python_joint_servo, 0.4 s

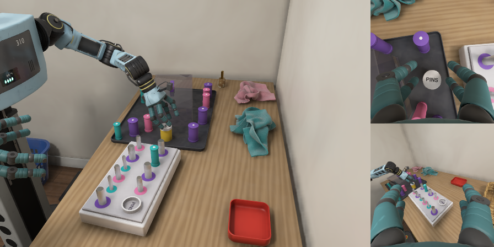R joints -10 41 44 121 -70 78 -122, 426 -320 323, 60 76 -26, 74 -65 -17, 112, tips 19 -66 131, 19 66 131, -19 66 131, -19 -66 131. L joints 39 46 -48 111 -143 79 -46, 543 196 97, 51 -4 -86, -9 -100 0, 57, tips 19 36 131, 19 -36 131, -19 -36 131, -19 36 131. Torso joints 701. Base. Camera 864 -713 682, -23 82 -53, 96 27 -1
right.servo_j([-0.179, 0.715, 0.762, 2.116, -1.228, 1.368, -2.127])
right.gripper.move(0.112)
right.move_thumb(0.019, -0.066, 0.131)
right.move_index(0.019, 0.066, 0.131)
right.move_middle(-0.019, 0.066, 0.131)
right.move_ring(-0.019, -0.066, 0.131)
left.servo_j([0.675, 0.803, -0.838, 1.945, -2.489, 1.378, -0.799])
left.gripper.move(0.057)
left.move_thumb(0.019, 0.036, 0.131)
left.move_index(0.019, -0.036, 0.131)
left.move_middle(-0.019, -0.036, 0.131)
left.move_ring(-0.019, 0.036, 0.131)
torso.move(0.701)
base.move(0.000, 0.000, 0.000)

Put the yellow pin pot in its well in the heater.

left.servo_j([0.642, 0.794, -0.864, 1.911, -2.530, 1.322, -0.793])
left.gripper.move(0.045)
left.move_thumb(0.019, 0.032, 0.131)
left.move_index(0.019, -0.030, 0.130)
left.move_middle(-0.019, -0.031, 0.131)
left.move_ring(-0.019, 0.031, 0.130)
